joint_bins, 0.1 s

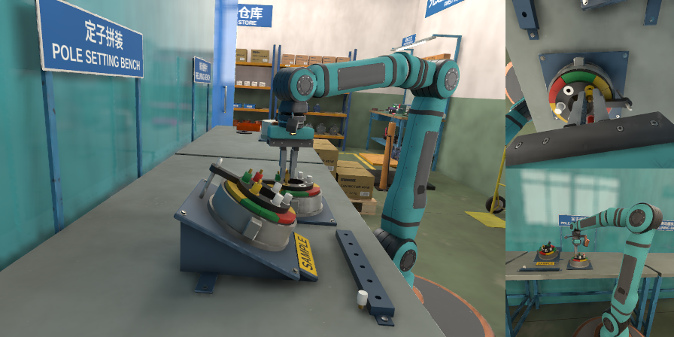R joints -51 -12 111 0 80 111, 359 370 110, 0 1 -100, 87 50 0, 13. Base. Camera 139 1194 321, 35 -91 -23, -93 -37 6

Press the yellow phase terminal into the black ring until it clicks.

128 128 129 128 126 128 0 128 128 128
